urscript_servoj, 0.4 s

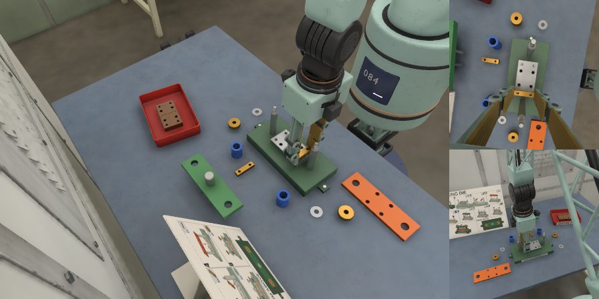R joints -7 37 143 0 0 -83, 500 61 79, 0 0 -100, -100 1 0, 57. Torso joints 220. Base. Camera 929 376 790, -31 -50 -81, -81 59 -6
servoj([-0.1283, 0.6514, 2.4914, 0.0064, -0.0010, -1.4437])
rq_move(172)
set_torso([0.220])
set_base([0.000, 0.000, 0.0000])

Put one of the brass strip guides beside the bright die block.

servoj([-0.1286, 0.6602, 2.4912, -0.0001, -0.0087, -1.4367])
rq_move(189)
set_base([0.000, 0.000, -0.0006])
